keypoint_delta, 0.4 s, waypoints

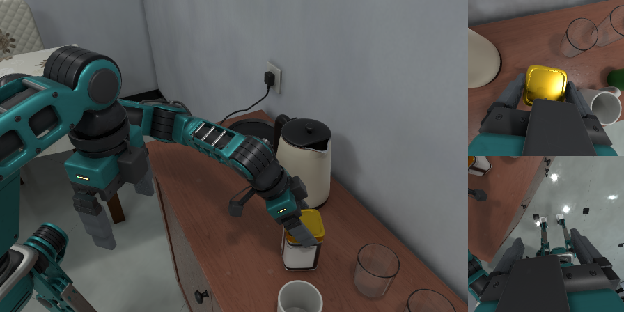R -167 388 361, 0 100 0, -33 0 -94, 94. L 128 591 507, 53 85 1, 2 0 -100, 81. Camera 716, -2 63 78, 100 3 0

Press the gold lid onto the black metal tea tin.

R500500500 L500511500501500487500501513
